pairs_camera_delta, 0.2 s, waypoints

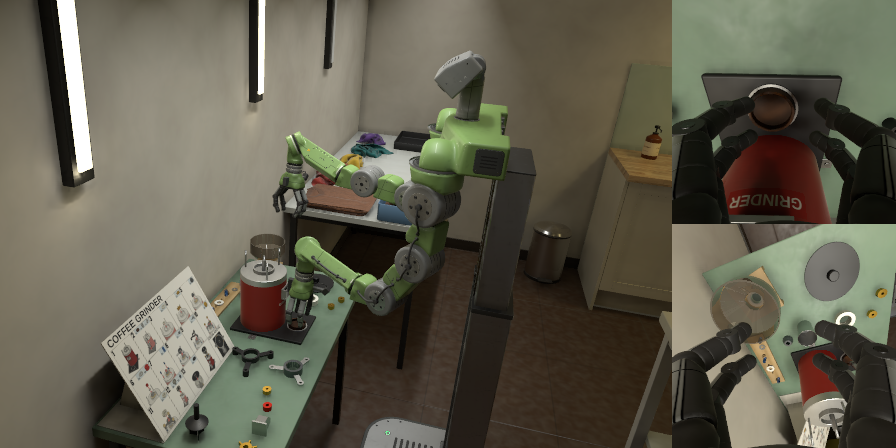R -176 -50 2114, -14 95 30, 85 27 -46, 59, tips 18 -38 147, 18 37 147, -18 38 147, -18 -38 147. L -123 305 1863, -14 90 42, -27 38 -89, 55, tips 19 36 146, 18 -36 146, -18 -35 146, -18 35 146. Base. Camera 1811, 7 -92 -40

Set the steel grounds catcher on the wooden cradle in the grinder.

R: position x=-7 y=+59 z=-18 rotation rx=-0.6 ry=+14.7 rz=+6.2 grip=+1 thumb thumb_x=+0 thumb_y=+0 thumb_z=-1 index index_x=+0 index_y=+0 index_z=+0 middle middle_x=+0 middle_y=+0 middle_z=+0 ring ring_x=+0 ring_y=+0 ring_z=+0 | L: position x=-8 y=+17 z=-49 rotation rx=-0.8 ry=-0.6 rz=-0.8 grip=-10 thumb thumb_x=+0 thumb_y=-5 thumb_z=+1 index index_x=+0 index_y=+5 index_z=+1 middle middle_x=+0 middle_y=+4 middle_z=+1 ring ring_x=+0 ring_y=-4 ring_z=+1 | base forward=+0 left=-1 turn_left=+0.0
